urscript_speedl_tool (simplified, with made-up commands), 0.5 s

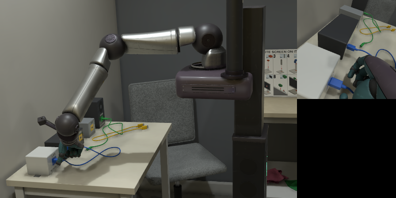R -353 578 1364, -36 93 9, 24 0 97, 21, tips 17 22 107, 17 71 108, 6 44 72, -10 40 64, -22 40 57. Base. Camera 615, -1 25 97, 100 5 0

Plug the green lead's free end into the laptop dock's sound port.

speedl(in_tool([-0.046, 0.001, -0.101, 0.00, 0.00, 0.00]), a=5)
rq_move(209)
set_thumb([0.000, 0.003, 0.000])
set_index([0.001, -0.002, 0.000])
set_middle([0.000, 0.000, 0.000])
set_ring([0.000, 0.000, 0.003])
set_little([-0.002, 0.001, 0.002])
set_base([-0.001, 0.000, 0.001])
